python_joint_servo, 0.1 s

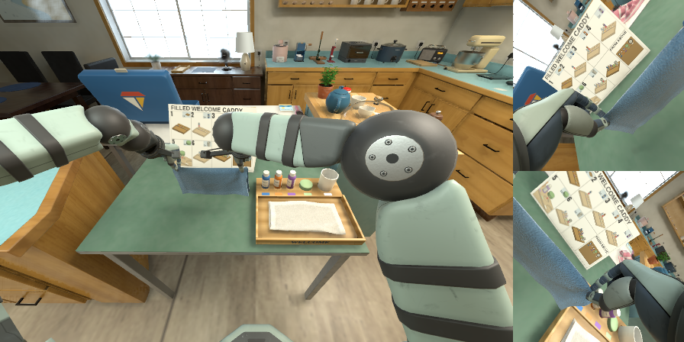R joints 138 -10 54 76 57 -19 -2, 560 49 1005, -1 -2 -100, 100 -1 -1, 0, tips 12 31 104, 14 45 104, 6 38 53, -8 36 47. L joints 144 39 41 96 51 -10 -37, 571 268 996, -1 1 -100, -100 2 1, 0, tips 14 -35 103, 14 -49 104, 6 -38 53, -8 -36 47. Torso joints 634. Base. Head 0 42. Camera 138 2 1374, 74 0 -67, 0 -100 0
right.servo_j([2.404, -0.176, 0.945, 1.318, 0.992, -0.337, -0.040])
right.gripper.move(0.000)
right.move_thumb(0.012, 0.031, 0.104)
right.move_index(0.014, 0.045, 0.104)
right.move_middle(0.006, 0.038, 0.053)
right.move_ring(-0.008, 0.036, 0.047)
left.servo_j([2.515, 0.677, 0.710, 1.679, 0.887, -0.176, -0.640])
left.gripper.move(0.000)
left.move_thumb(0.014, -0.035, 0.103)
left.move_index(0.014, -0.049, 0.104)
left.move_middle(0.006, -0.038, 0.053)
left.move_ring(-0.008, -0.036, 0.047)
torso.move(0.634)
base.move(0.000, 0.000, 0.000)
head.move(0.000, 0.734)

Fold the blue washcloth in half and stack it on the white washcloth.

right.move_thumb(0.015, 0.051, 0.095)
right.move_index(0.018, 0.028, 0.096)
left.move_thumb(0.015, -0.054, 0.095)
left.move_index(0.017, -0.030, 0.096)
left.move_middle(0.005, -0.038, 0.053)
left.move_ring(-0.008, -0.035, 0.048)
head.move(0.002, 0.733)
